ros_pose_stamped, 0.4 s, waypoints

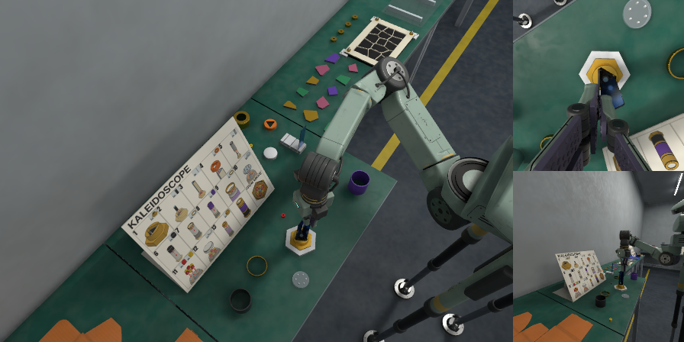R 512 226 153, -1 0 -100, 49 87 -1, 1. Base. Camera 346 628 1088, 34 -40 -85, -79 -61 -3
pose: {position: {x: 0.5123, y: 0.2258, z: 0.1531}, orientation: {x: -0.253, y: -0.968, z: 0.002, w: 0.003}}
gripper: {position: 0.0009}
base: {forward: 0.0000, left: 0.0000, turn_left: 0.000}

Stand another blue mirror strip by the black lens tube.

pose: {position: {x: 0.5124, y: 0.2258, z: 0.1449}, orientation: {x: -0.253, y: -0.968, z: 0.002, w: 0.003}}
gripper: {position: 0.0003}
base: {forward: -0.0001, left: 0.0000, turn_left: 0.000}
